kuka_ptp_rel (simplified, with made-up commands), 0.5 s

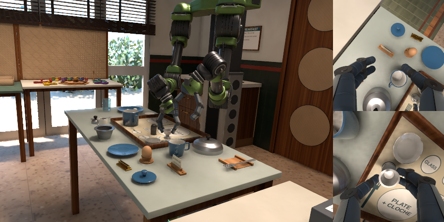R joints -46 26 74 39 -93 103, 416 226 67, 0 0 -100, 61 -79 1, 35, tips 0 -26 145, 12 25 147, -12 26 147. L joints 41 8 122 47 -107 93, 482 457 207, 37 21 -90, 50 -87 0, 56, tips 0 37 145, 12 -36 146, -12 -36 146. Torso joints 666. Base. Camera 1059 1275 448, -50 -84 -23, -86 50 5

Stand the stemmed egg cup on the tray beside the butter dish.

R: PTP_REL {A1 0.27, A2 -0.18, A3 -2.74, A4 0.57, A5 2.35, A6 -2.19}
R: GRIP(19.6)
L: GRIP(56.9)
